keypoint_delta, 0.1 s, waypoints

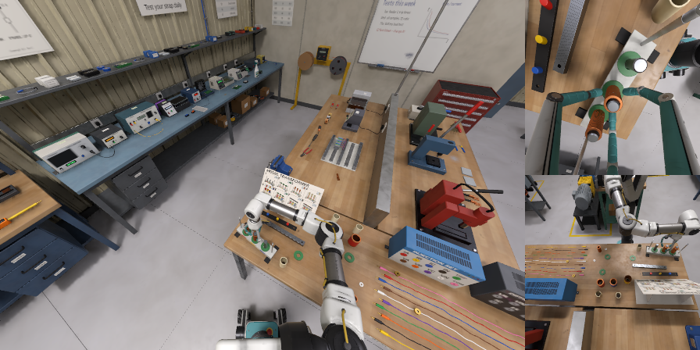R -44 1039 467, 0 100 0, -62 0 -78, 46, tips 0 -29 199, 26 14 199, -25 15 200. Base. Camera 1137, 0 73 68, 100 0 0

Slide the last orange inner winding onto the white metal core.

R500486500503501504497501497t500499500i500500500m499501500 B500500500
